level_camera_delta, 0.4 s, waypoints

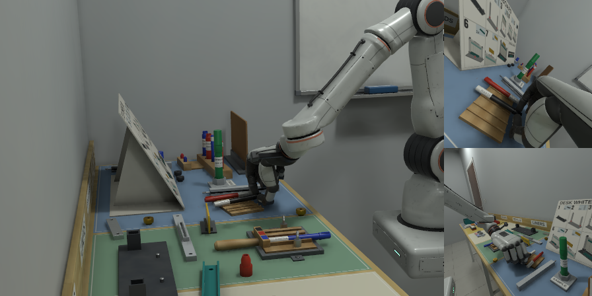R 83 474 1532, -10 96 26, -37 -28 89, 0, tips 24 50 154, 26 80 156, 9 61 101, -14 57 89, -30 56 81. Base. Camera 483, -1 21 98, 100 3 0

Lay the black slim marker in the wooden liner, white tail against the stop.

R506444486497502500500t501508497i501493498m500500493r499501493l500502494 B500500500
